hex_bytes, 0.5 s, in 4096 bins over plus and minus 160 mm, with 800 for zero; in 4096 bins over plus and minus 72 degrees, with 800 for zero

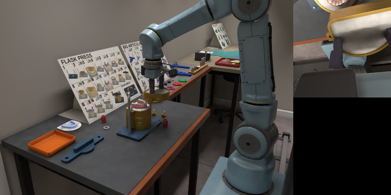R 25 307 889, 1 100 0, 50 0 87, 65. Camera 483, 0 35 94, 100 0 0

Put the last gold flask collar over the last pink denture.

AD96CF9007FD80081C034
